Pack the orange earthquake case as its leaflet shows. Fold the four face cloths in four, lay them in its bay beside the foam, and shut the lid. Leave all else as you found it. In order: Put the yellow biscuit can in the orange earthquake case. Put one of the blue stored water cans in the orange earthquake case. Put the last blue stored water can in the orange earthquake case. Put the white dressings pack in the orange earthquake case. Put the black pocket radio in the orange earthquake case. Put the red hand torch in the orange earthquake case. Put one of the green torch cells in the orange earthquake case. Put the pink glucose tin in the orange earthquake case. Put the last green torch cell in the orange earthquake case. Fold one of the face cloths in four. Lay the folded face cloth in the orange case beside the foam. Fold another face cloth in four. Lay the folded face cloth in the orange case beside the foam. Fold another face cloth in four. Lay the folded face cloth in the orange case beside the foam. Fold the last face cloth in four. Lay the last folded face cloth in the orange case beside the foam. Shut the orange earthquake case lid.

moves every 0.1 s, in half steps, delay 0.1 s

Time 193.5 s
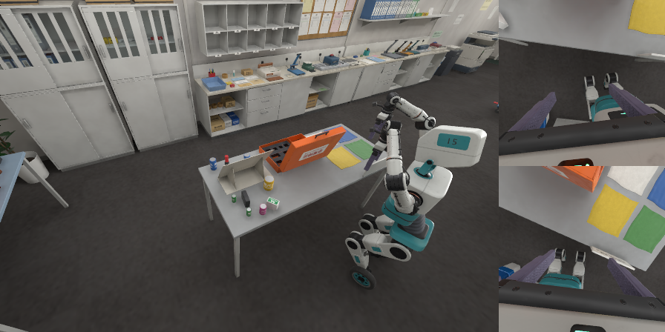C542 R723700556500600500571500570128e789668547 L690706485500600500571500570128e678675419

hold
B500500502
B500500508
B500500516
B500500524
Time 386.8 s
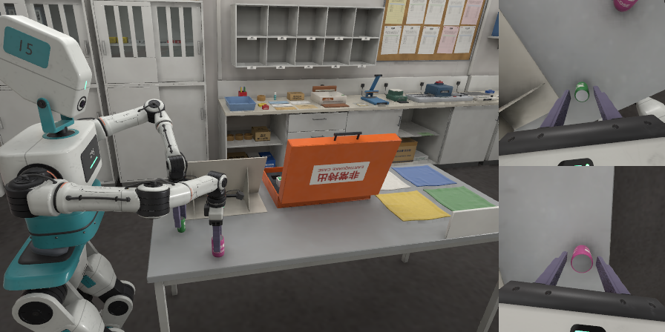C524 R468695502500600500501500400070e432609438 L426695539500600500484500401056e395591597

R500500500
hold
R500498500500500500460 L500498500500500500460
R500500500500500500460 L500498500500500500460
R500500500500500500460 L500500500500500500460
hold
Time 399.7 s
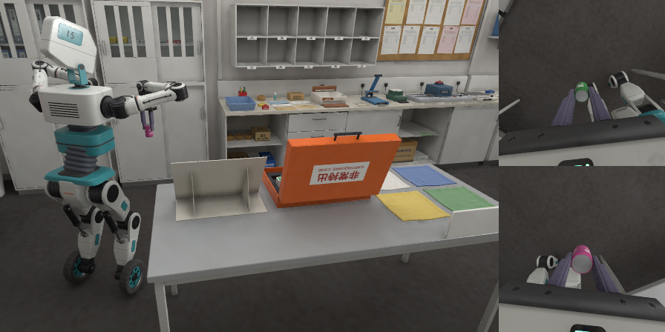C524 R346657738500600500590500457046e404590692 L264658754500600500586500449032e188571756

B560495420
B561495418
R502500499 B562495417
B563495416
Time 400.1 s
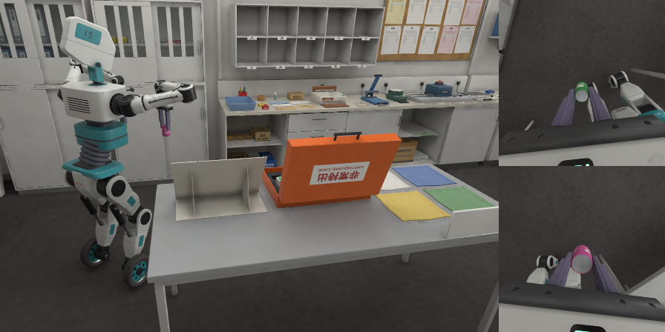C524 R371658742500600500577500436046e416590684 L296658779500600500571500430032e222571799

B563495417
B563496417
B562496419
B560496420
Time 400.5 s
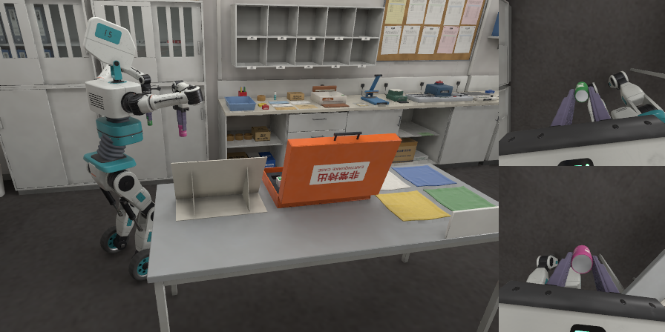C524 R398658741500600500558500419046e426590673 L334658795500600500551500414032e268571833

B558495423
B556496426
B553496429
B550497432
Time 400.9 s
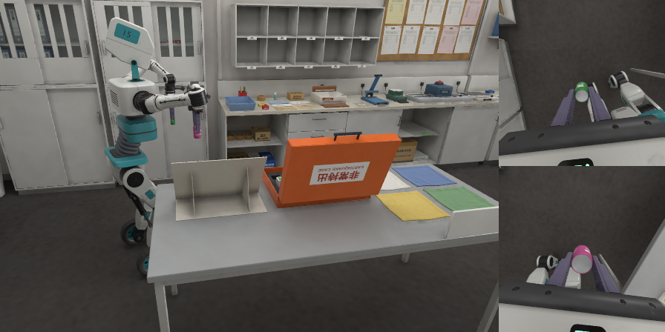C524 R421658733500600500538500407046e433590660 L371658801500600500530500404032e317571853

B547497437
B544498442
B540498447
B536499453
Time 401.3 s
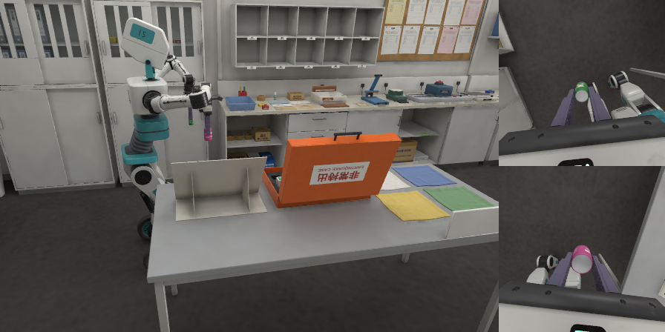C524 R438658723500600500519500402046e436590649 L402658799500600500511500401032e360571861

L497498499 B532499459
B527499465
B522499471
R498500501 B517500477
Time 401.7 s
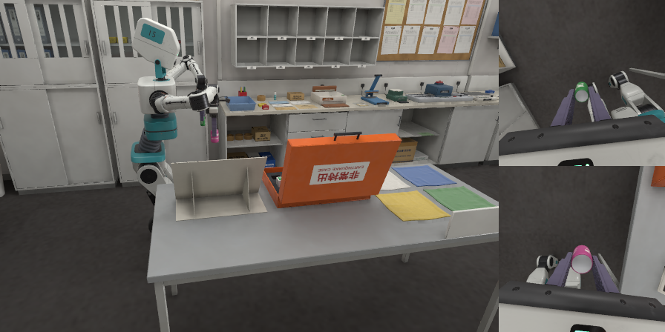C524 R448658715500600500507500400046e437590641 L421658795500600500499500400032e389571861

B512500484
R499498503 L498500501 B506500491
L498500501 B503500497
B506500500
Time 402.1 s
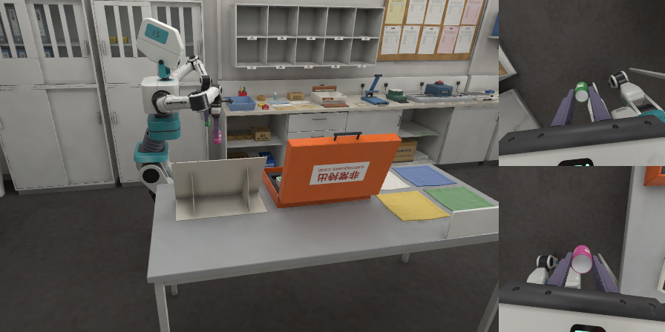C524 R451658712500600500503500400046e437590638 L427658793500600500495500400032e400571860

B513500500
B521500500
B529500500
B536500500
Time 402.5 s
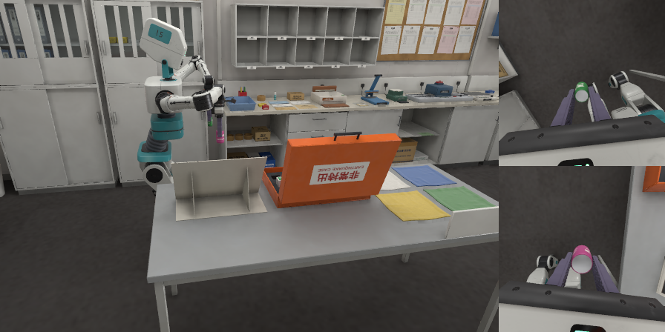C524 R457657714501600500503500400046e442590639 L434658794500600500495500400032e405571861

B543500500
B549500500
B554500500
B558500500
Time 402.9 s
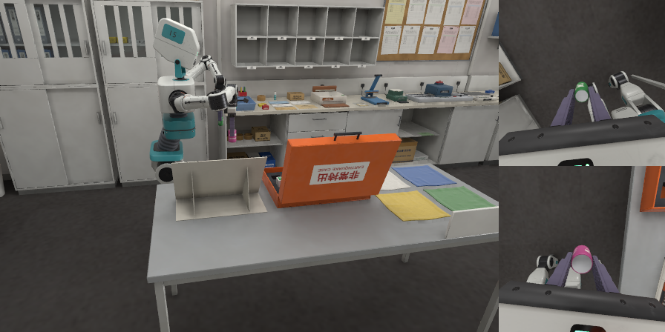C524 R476657718500600500503500400046e460590643 L453658798500600500495500400032e423571865

B562500500
B566500500
B568500501
B570500501
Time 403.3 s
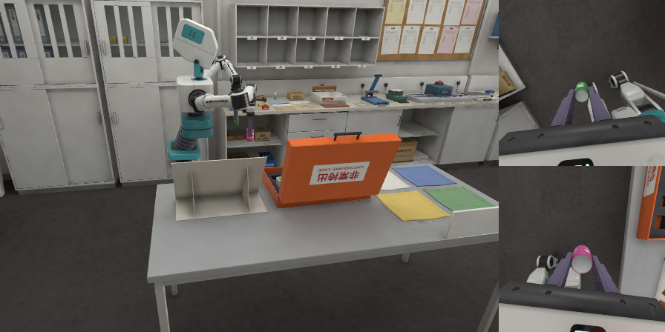C524 R504657723500600500503500400046e487590649 L480658804500600500495500400032e450571871

B570500500
B570500500
B569500500
B567500500
